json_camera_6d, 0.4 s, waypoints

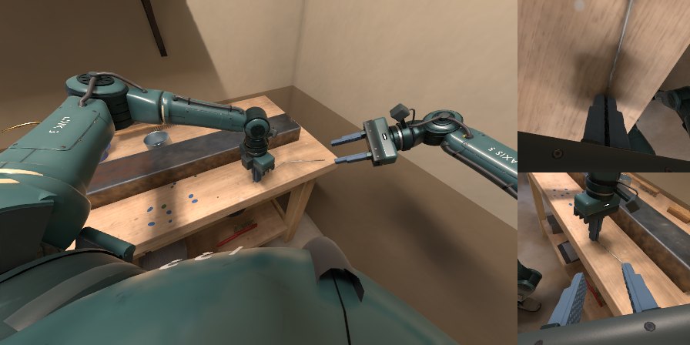R 219 -58 478, -87 19 45, -3 -94 35, 44. L -6 17 580, 0 66 75, 63 58 -52, 2. Camera 1340, 0 -67 -75
{"right": {"position": [0.219, -0.058, 0.478], "rotation": [-0.493, -0.292, -0.820, -0.026, -0.937, 0.349], "gripper": 0.044}, "left": {"position": [-0.006, 0.017, 0.580], "rotation": [0.778, -0.471, 0.415, 0.628, 0.581, -0.518], "gripper": 0.002}}

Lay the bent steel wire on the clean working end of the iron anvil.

{"right": {"position": [0.205, -0.062, 0.492], "rotation": [-0.236, -0.564, -0.792, 0.363, -0.807, 0.466], "gripper": 0.044}, "left": {"position": [-0.037, -0.064, 0.557], "rotation": [0.953, -0.225, 0.203, 0.303, 0.713, -0.632], "gripper": 0.000}}
